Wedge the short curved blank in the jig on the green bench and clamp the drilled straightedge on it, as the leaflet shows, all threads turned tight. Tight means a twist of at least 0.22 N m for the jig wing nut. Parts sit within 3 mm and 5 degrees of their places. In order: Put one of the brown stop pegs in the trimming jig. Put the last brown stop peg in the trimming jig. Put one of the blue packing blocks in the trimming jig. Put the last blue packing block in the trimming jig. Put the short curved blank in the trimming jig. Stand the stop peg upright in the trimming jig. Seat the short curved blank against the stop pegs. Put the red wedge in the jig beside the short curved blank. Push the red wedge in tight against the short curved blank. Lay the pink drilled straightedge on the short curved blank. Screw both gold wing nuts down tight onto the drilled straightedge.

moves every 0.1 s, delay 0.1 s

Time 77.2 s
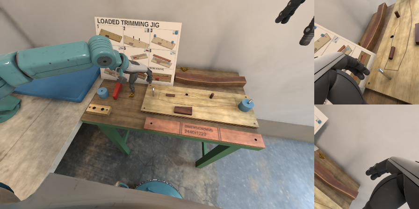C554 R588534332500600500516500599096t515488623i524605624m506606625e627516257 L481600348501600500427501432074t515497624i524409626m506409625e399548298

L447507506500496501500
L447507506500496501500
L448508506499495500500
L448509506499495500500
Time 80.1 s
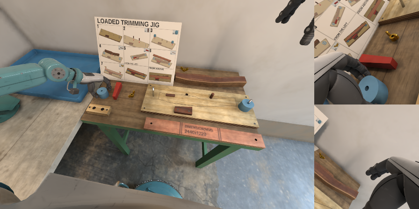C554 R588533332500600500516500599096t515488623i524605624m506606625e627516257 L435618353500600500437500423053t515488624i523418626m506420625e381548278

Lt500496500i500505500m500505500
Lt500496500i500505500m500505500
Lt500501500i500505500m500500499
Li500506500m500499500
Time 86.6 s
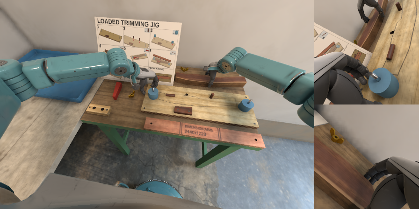C554 R576618375500600500516500599070t515504624i524589626m506589625e599553285 L491610354502600501423502436049t516486624i524422626m507423625e408552303

L468499516502519497500t500507500m500491500
L467500514501520498500
L467500512501520498500
L467500510501520497500i499500500
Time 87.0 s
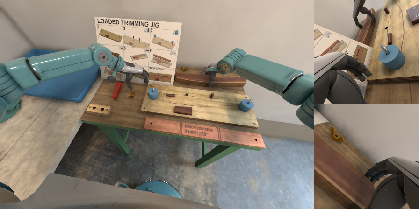C554 R576618375500600500516500599070t515504624i524589626m506589625e599553285 L478610361506600502409506460066t516494624i524413626m507413625e404553300

L466500507501519497500
L465500506501519498500
L465501505501520498500
L466502503500519498500
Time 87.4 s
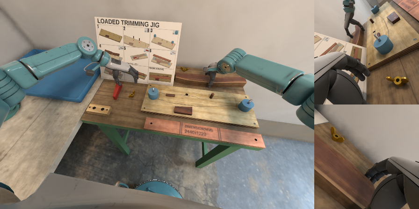C554 R576618375500600500516500599070t515504624i524589626m506589625e599553285 L463610364511599501402511487066t516494624i524413626m507413625e405556300

L472501501500516498500
L479501500500512498500
L489501499
hold
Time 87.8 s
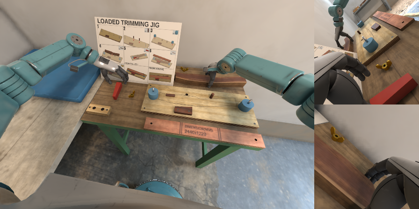C554 R576618375500600500516500599070t515504624i524589626m506589625e599553285 L453610364515599499401515507066t516494624i524413626m507413625e408557302

L499500500
hold
Rt500504500i500498500m500497500
Rt500507500i500495500m500495500
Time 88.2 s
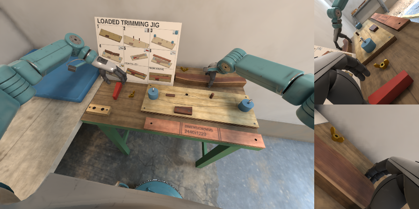C554 R576618375500600500516500599068t515505624i524588626m506588625e599553285 L452610364514599499401514507066t516494624i524413626m507413625e408557302

Rm500495500
Rt500506500i500495500m500495500
Rt500505500i500495500m500495500
Rt500505500i499500500m500495500
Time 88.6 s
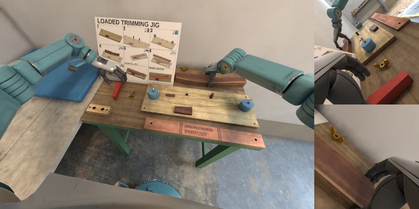C554 R576618375500600500516500599056t515512624i524583626m506582625e599553285 L452610364514599499401514507066t516494624i524413626m507413625e408557302

Rt500499500i500501500m500495500
Rt500506500i500496500m500497500
Rt501520497i499488499m500492498
Rt502533493i499483498m500485496
Rt503535491i498482497m500484495
Rt503536490i498480497m500483495
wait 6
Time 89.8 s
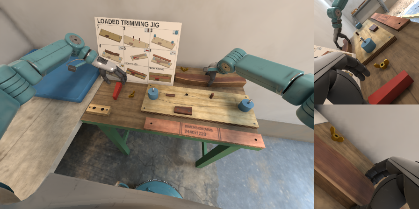C554 R576618375500600500517500599050t516515624i524582625m506578625e599553285 L452610364514599499401514507066t516494624i524413626m507413625e408557302

hold
Li500499500m499501500
Lt499504501i498494501m499511498
Lt499511500i495488500m498534480
Lt500515499i494485498m499539462
Lt501513498i494489497m501528459
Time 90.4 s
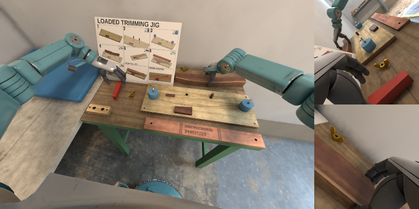C554 R576618375500600500516500599050t516515624i524583625m506578625e599553285 L452610364514599499401514507066t515502625i520403626m505438613e408557302

hold
Lt500503499m501503489
Lm500501494
Lm500500495
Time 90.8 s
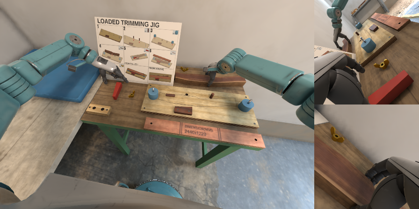C554 R576618375500600500516500599050t516515624i525583625m506578625e599553285 L452610364514599499401514507071t515512623i515395623m506457579e408557302

hold
hold
hold
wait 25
R501489497 Lt500490501i500512502
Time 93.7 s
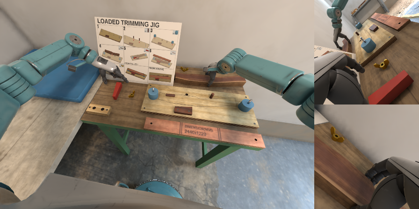C554 R576618375500600500516500599050t515515624i525583625m506578625e599553285 L452610364514599499401514507071t515512623i515395623m506457574e408557302

R502477492 Lt500485501i500518502
R504466481 L500500500t500485501i500517501
R504461468e535478480 Lt500487500i500513500
R502463460e536478476 Lt500486500i500513500
